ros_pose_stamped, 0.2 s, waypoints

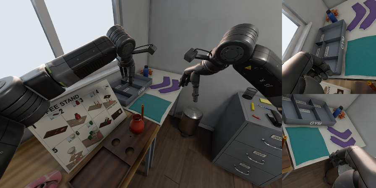R 473 -268 1114, 0 0 -100, 100 0 0, 96, tips 15 -12 123, 21 106 124, 4 106 125, -13 107 122, -28 104 102. L 600 -39 1110, 2 -2 -100, -99 12 -3, 36, tips 15 -22 124, 21 -73 125, 4 -72 125, -12 -73 122, -28 -75 109. Base. Camera 128 -16 1349, 82 -13 -56, -14 -99 1
right_pose: {position: {x: 0.4734, y: -0.2681, z: 1.1143}, orientation: {x: -0.707, y: -0.707, z: 0.000, w: 0.003}}
right_gripper: {position: 0.0960}
right_thumb: {thumb_x: 0.0149, thumb_y: -0.0120, thumb_z: 0.1231}
right_index: {index_x: 0.0211, index_y: 0.1056, index_z: 0.1242}
right_middle: {middle_x: 0.0039, middle_y: 0.1063, middle_z: 0.1253}
right_ring: {ring_x: -0.0125, ring_y: 0.1067, ring_z: 0.1216}
right_little: {little_x: -0.0281, little_y: 0.1044, little_z: 0.1022}
left_pose: {position: {x: 0.6002, y: -0.0386, z: 1.1102}, orientation: {x: -0.662, y: 0.750, z: -0.016, w: 0.001}}
left_gripper: {position: 0.0356}
left_thumb: {thumb_x: 0.0145, thumb_y: -0.0218, thumb_z: 0.1238}
left_index: {index_x: 0.0209, index_y: -0.0725, index_z: 0.1252}
left_middle: {middle_x: 0.0042, middle_y: -0.0723, middle_z: 0.1251}
left_ring: {ring_x: -0.0123, ring_y: -0.0732, ring_z: 0.1218}
left_little: {little_x: -0.0277, little_y: -0.0752, little_z: 0.1095}
base: {forward: 0.0000, left: 0.0000, turn_left: 0.000}

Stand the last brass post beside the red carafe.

right_pose: {position: {x: 0.4734, y: -0.2680, z: 1.1142}, orientation: {x: -0.707, y: -0.707, z: 0.001, w: 0.002}}
left_pose: {position: {x: 0.5964, y: 0.0025, z: 1.1470}, orientation: {x: -0.648, y: 0.761, z: -0.009, w: 0.001}}
left_gripper: {position: 0.0352}
left_thumb: {thumb_x: 0.0147, thumb_y: -0.0217, thumb_z: 0.1238}
left_index: {index_x: 0.0206, index_y: -0.0723, index_z: 0.1255}
left_middle: {middle_x: 0.0037, middle_y: -0.0717, middle_z: 0.1258}
left_ring: {ring_x: -0.0123, ring_y: -0.0731, ring_z: 0.1218}
left_little: {little_x: -0.0276, little_y: -0.0756, little_z: 0.1095}
base: {forward: -0.0001, left: 0.0000, turn_left: 0.000}
